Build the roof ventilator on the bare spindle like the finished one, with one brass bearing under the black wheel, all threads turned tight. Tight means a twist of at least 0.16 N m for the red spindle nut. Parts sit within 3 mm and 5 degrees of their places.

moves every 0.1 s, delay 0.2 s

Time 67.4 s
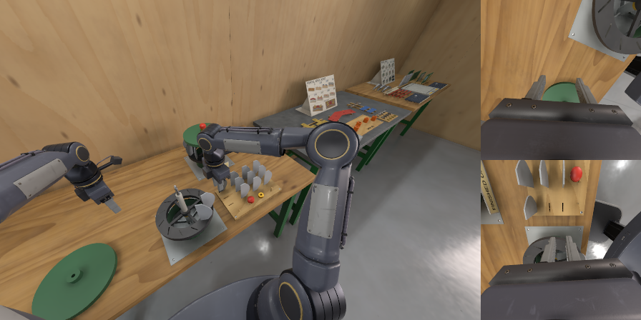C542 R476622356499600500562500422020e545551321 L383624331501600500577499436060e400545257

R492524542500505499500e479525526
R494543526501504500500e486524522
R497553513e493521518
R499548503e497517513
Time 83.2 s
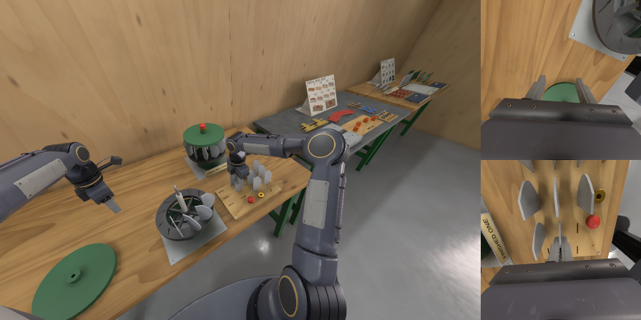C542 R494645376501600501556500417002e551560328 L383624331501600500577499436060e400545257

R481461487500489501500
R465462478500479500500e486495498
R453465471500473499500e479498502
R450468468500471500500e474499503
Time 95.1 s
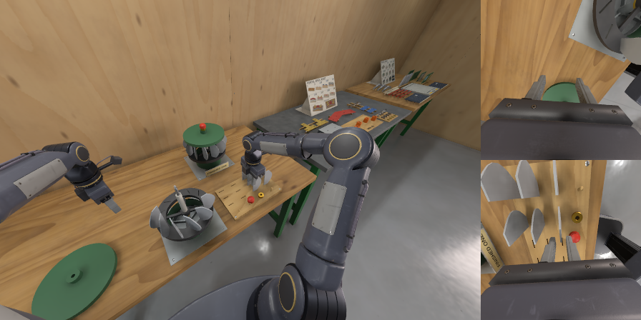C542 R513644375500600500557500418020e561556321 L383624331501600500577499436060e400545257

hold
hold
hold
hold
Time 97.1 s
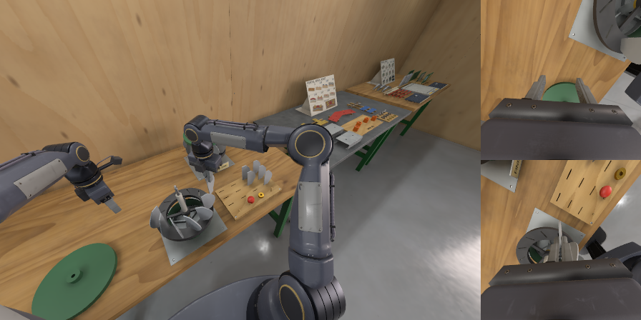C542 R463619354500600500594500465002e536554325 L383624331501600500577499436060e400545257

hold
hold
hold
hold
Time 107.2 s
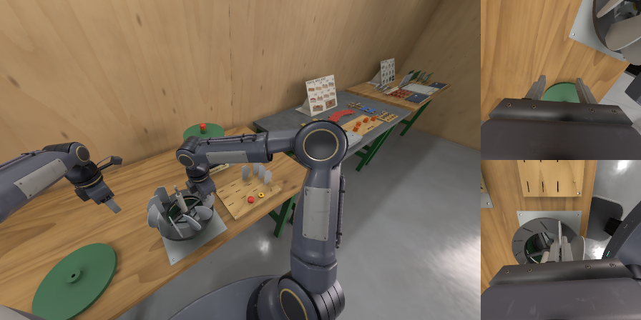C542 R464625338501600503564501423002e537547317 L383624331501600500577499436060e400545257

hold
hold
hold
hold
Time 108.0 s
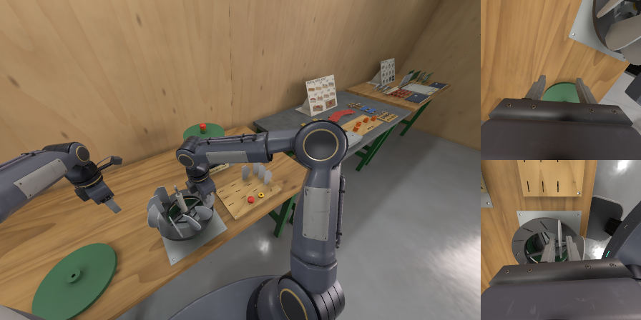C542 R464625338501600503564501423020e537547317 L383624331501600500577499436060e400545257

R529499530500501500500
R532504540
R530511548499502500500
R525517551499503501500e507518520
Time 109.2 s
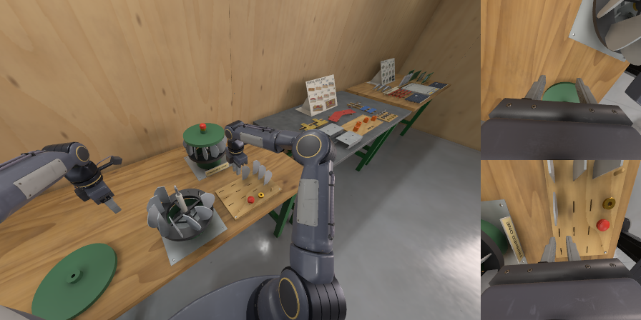C542 R496641390501600499557499418020e546564333 L383624331501600500577499436060e400545256

R514506509
hold
hold
hold
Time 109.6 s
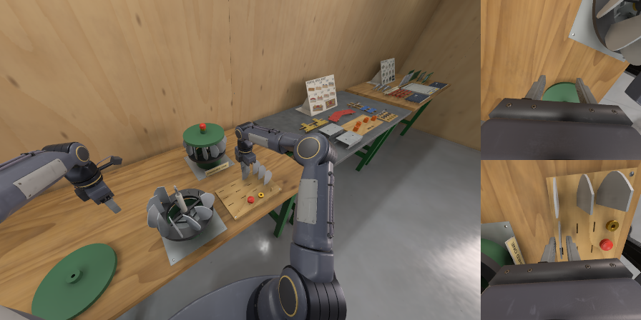C542 R503645396501600500556500417018e548567335 L383624331501600500577499436060e400545256

hold
hold
hold
R500487499
R498475497500499500500
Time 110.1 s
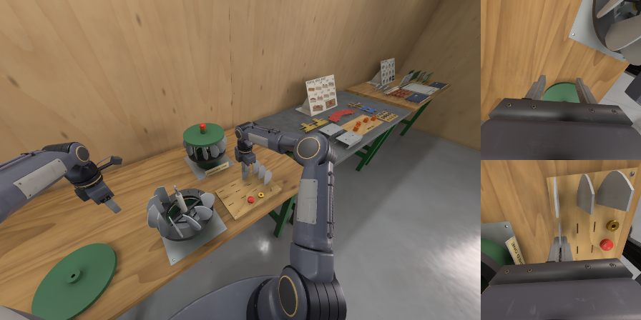C542 R503645396501600500556500417002e548567334 L383624331501600500577499436060e400545257

R487467486500494501500
R475468474500488501500e496486490
R466473465500484500500e493487491
R461478460500482500500e490489492
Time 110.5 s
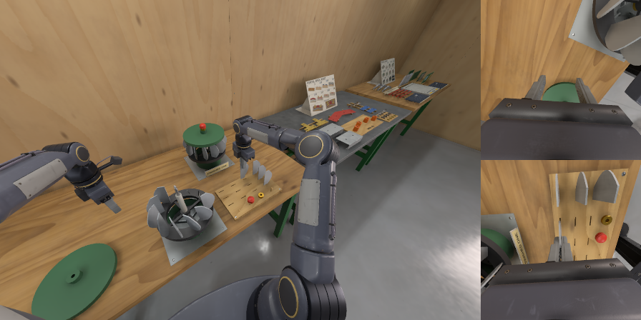C542 R497634391500600500563500422002e547562331 L383624331501600500577499436060e400545257

R460481458500482500500e487489492
R460481459499482500500e485491494
R460481459499481500500e483492495
R459481457500481500500e482494496
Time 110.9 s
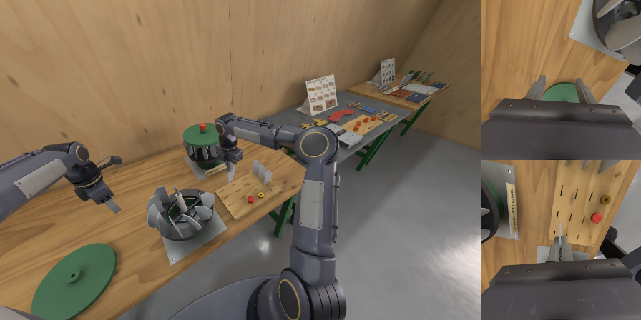C542 R481625375500600500581500441002e543557327 L383624331501600500577499436060e400545257

R461484456500483500500
R466487457500486500500
R475495462499491500500
R486500471
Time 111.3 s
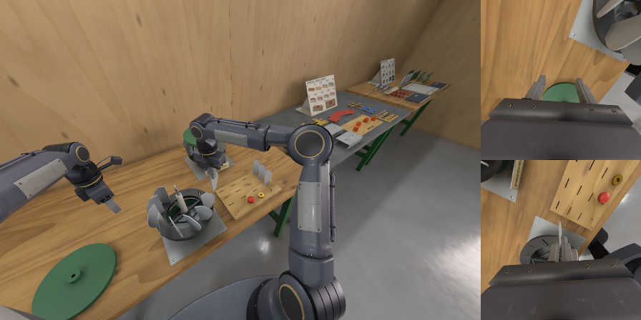C542 R465619357501600500593500463002e536554325 L383624331501600500577499436060e400545257

R494502483
hold
R501500499
hold
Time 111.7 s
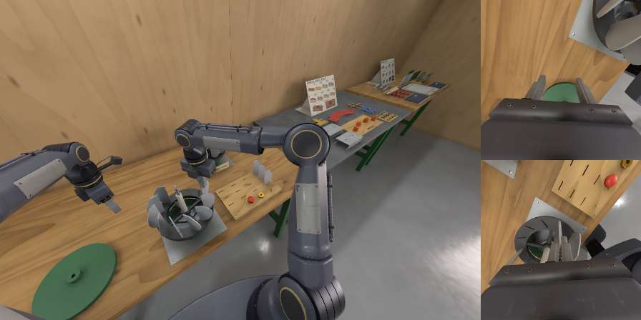C542 R461619349501600500594499465002e534553323 L383624331501600500577499436060e400545257

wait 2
R501504499501499500500
R501508500
R500507500501499501500
R499504500
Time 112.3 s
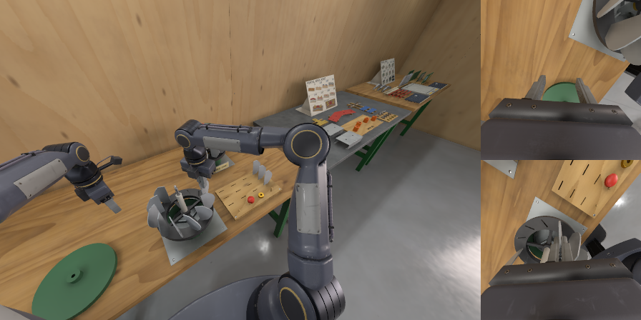C542 R461621349501600500594500466002e534553324 L383624331501600500577499436060e400545257

R498502499
R498502499
R500502500
R502503499
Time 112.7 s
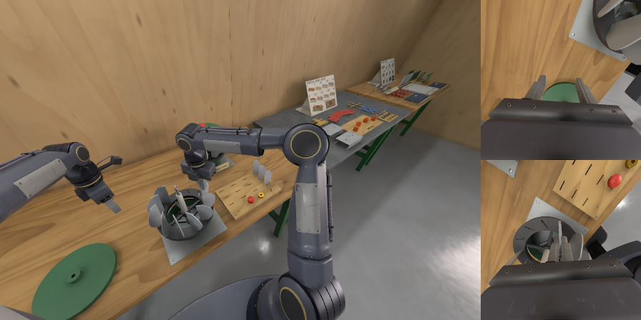C542 R460622350500600501594500467002e533553324 L383624331501600500577499436060e400545257

R502505499
R502506499
R502504499
hold
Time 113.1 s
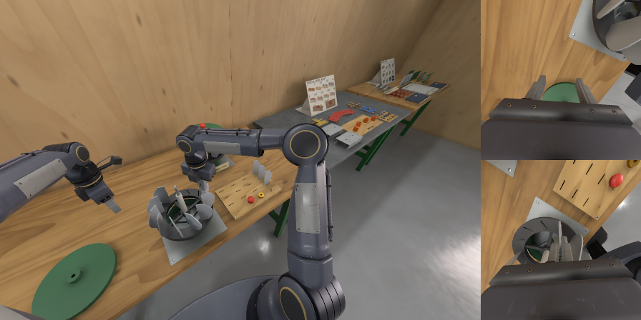C542 R460624350500600501594501467002e534553324 L383624331501600500577499436060e400545257

hold
R501500499
hold
hold
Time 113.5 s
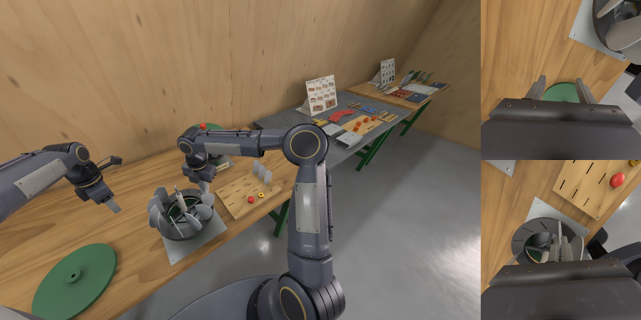C542 R460625350500600501594501467002e534553324 L383624331501600500577499436060e400545257

R501501499
hold
hold
hold
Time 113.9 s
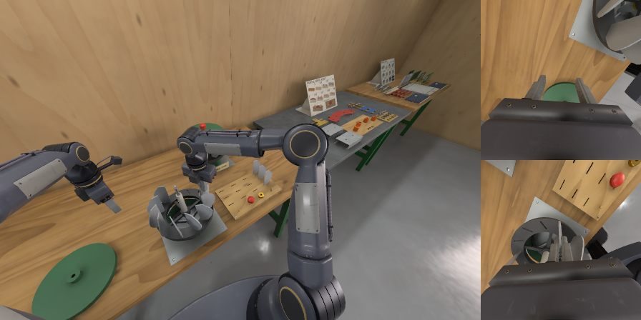C542 R460625350500600501594501467002e534553324 L383624331501600500577499436060e400545257

hold
R503499497500505500500
R505499493500511500500
R508500487500517500500e505494494
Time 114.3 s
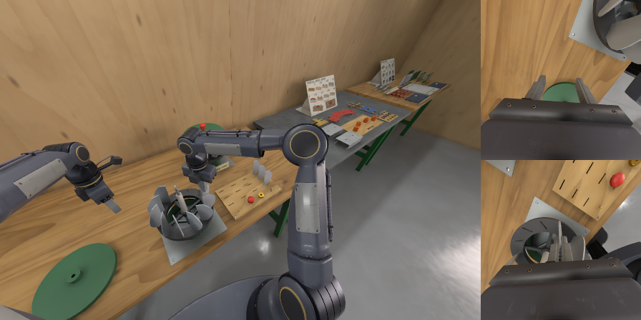C542 R461625350500600501594501466002e534553324 L383624331501600500577499436060e400545257

R509500482500522499500e506492491
R508499480500524500500e505491489
R507499481500524500500
R505500484500520500500
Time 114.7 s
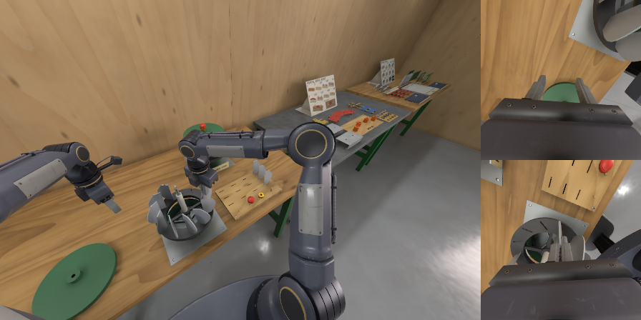C542 R463625344500600501582500442002e537550320 L383624331501600500577499436060e400545257

R503500488500514500518
R501500494500507500500
hold
hold
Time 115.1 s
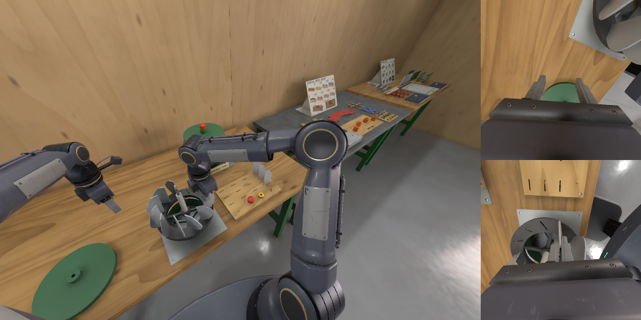C542 R465625339500600501565501424003e538547317 L383624331501600500577499436060e400545257

R501499499
hold
hold
hold
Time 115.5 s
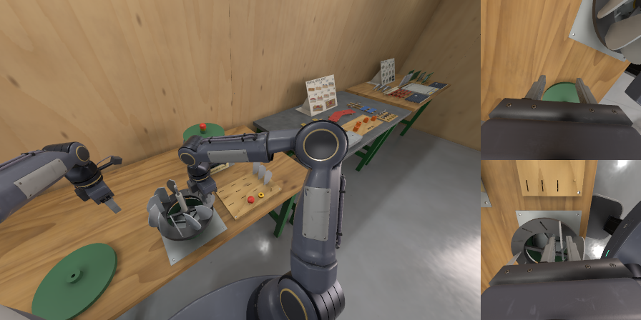C542 R465625338500600501564501423020e538547316 L383624331501600500577499436060e400545257

hold
R501499499
hold
hold
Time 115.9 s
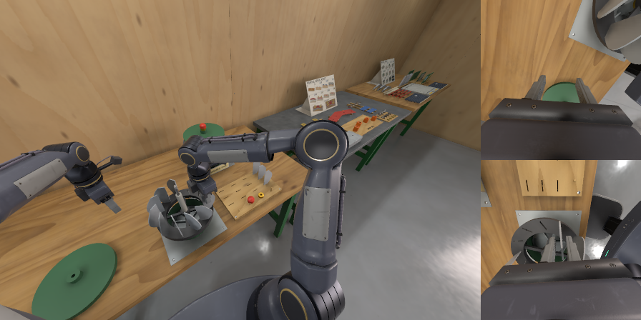C542 R465625338500600501564501423020e538547316 L383624331501600500577499436060e400545257

R512498509
R525497520
R540499531500501500500
R548502537500501500500
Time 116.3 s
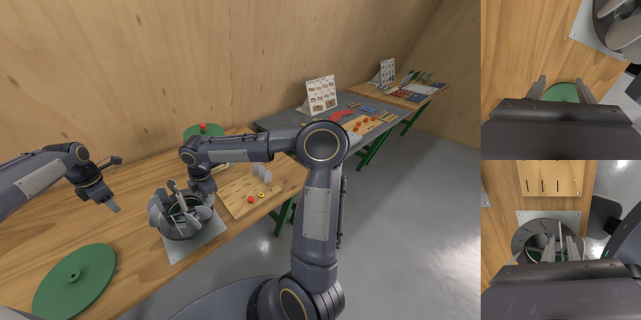C542 R468625341500600501564501423020e541546316 L383624331501600500577499436060e400545257

R552509539500502500500e527504500
R554515540500503500500e525507503
R554519539500504500500e522508504
R554519538500504500500e519509505
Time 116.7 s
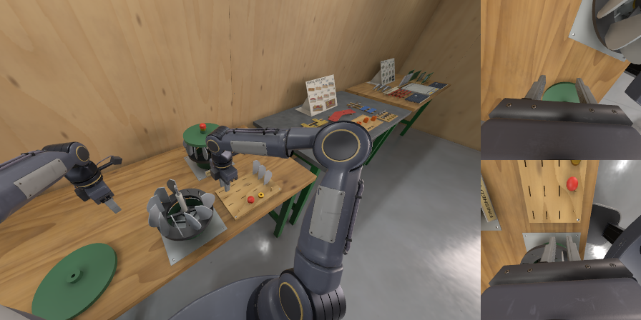C542 R487627356500600500562500422020e552547315 L383624331501600500577499436060e400545257

R553519538500504500500
R553520538500503500500
R553522537500502500500
R549521533
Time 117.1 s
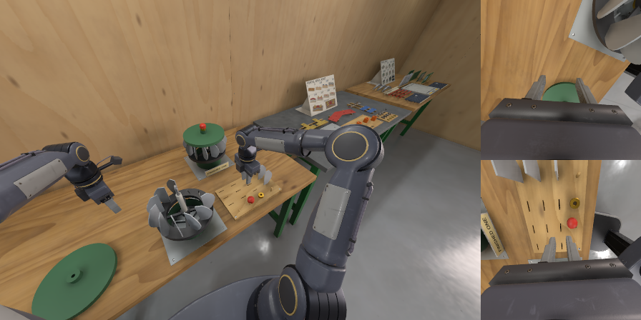C542 R509635372500600500558500418020e559552317 L383624331501600500577499436060e400545257

R542519528501501499500
R529513520501501499480e509514510
R516507510
hold
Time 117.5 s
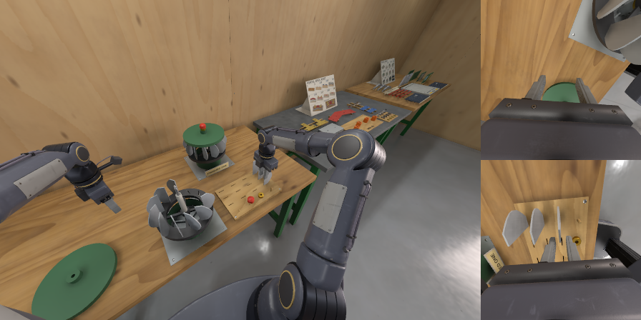C542 R528644385500600500557500417020e564557321 L383624331501600500577499436060e400545257

hold
hold
hold
hold
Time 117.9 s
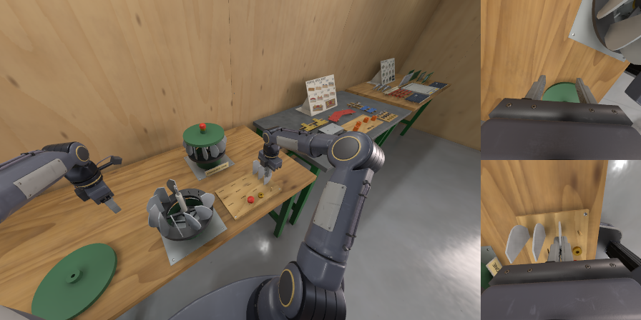C542 R531645387500600500556500417002e565558322 L383624331501600500577499436060e400545257

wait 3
R499499499
hold
hold
R499485499
R496473497500499501500
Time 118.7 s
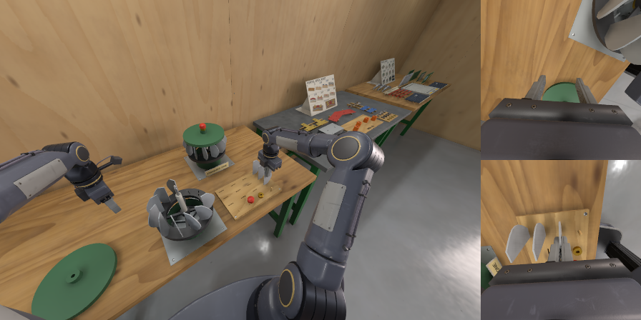C542 R530645387501600500556500417002e564558322 L383624331501600500577499436060e400545257

R480467490500494501500
R464471482500490500500
R451477477500487499500
R446482475500486500500
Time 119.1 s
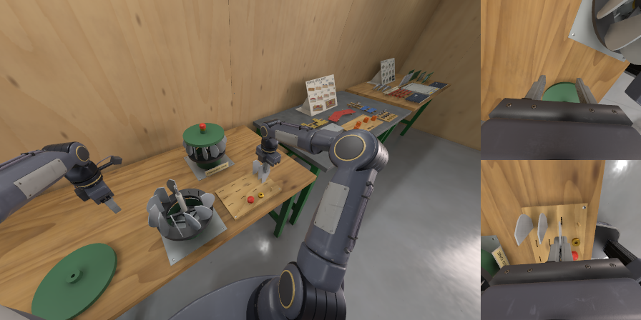C542 R523634383500600500562500422002e562554318 L383624331501600500577499436060e400545257

R444485474500485500500e483498505
R443484473500485500500e481500507
R445485474500485500500e478501509
R444484474500485501500
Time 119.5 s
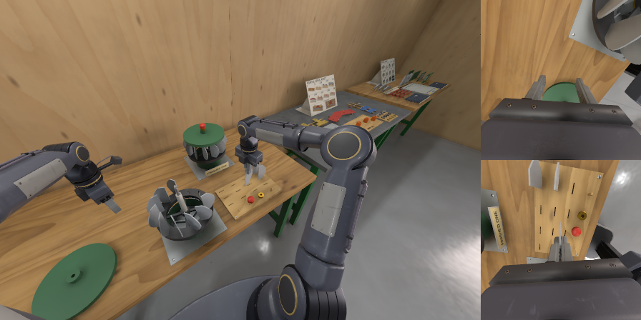C542 R500627373501600501577500436002e554552319 L383624331501600500577499436060e400545257

R444485474499485501500
R443485473499485500500
R446487471500486500500
R452490469501488500500e471503505
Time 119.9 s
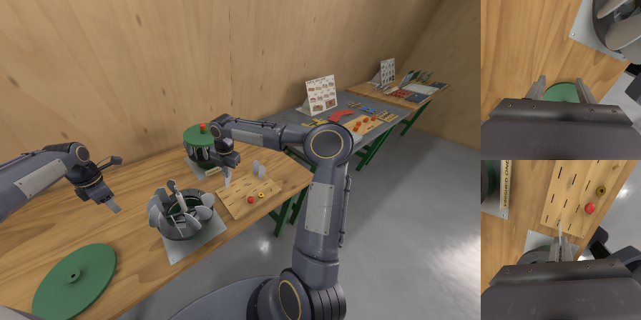C542 R476621363500600500589499455002e542552323 L383624331501600500577499436060e400545257

R467495469500493501500
R483501472
R494502482
R499500493500500500500
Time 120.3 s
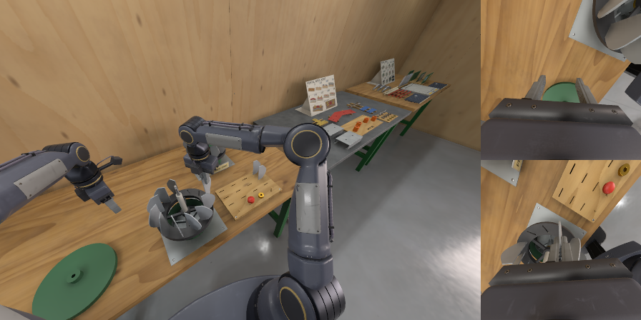C542 R461619351500600500594500465002e534552323 L383624331501600500577499436060e400545257

hold
hold
hold
hold
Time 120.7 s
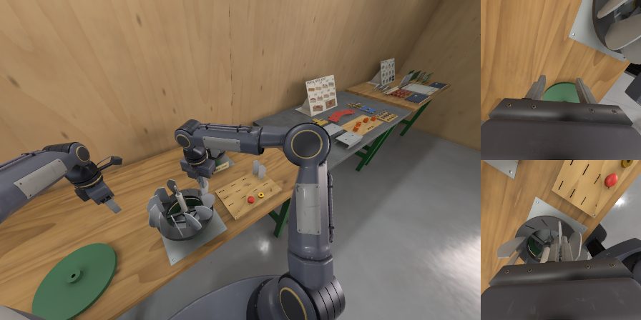C542 R461619349500600500594500465002e534552323 L383624331501600500577499436060e400545257

R502500499
hold
hold
R501499500
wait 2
R501504500
R501508501500499500500
R500507501
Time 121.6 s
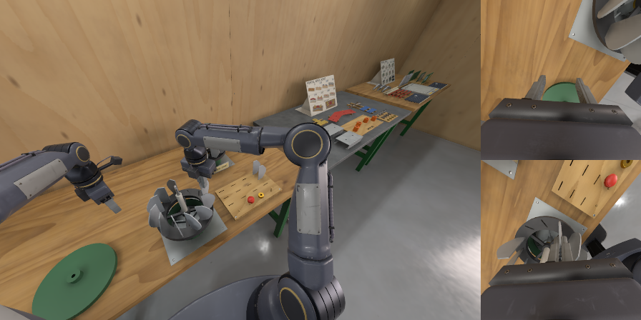C542 R461620350500600500594500465002e534552323 L383624331501600500577499436060e400545257

R498504500
R498501499
R498501499
R500502499
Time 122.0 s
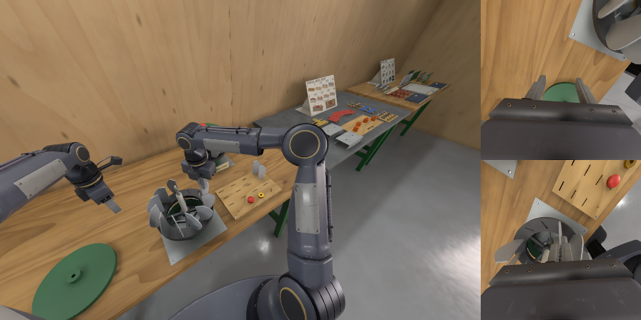C542 R460622350500600500594500466002e533553324 L383624331501600500577499436060e400545257

R502504499
R503506499
R502506499
hold
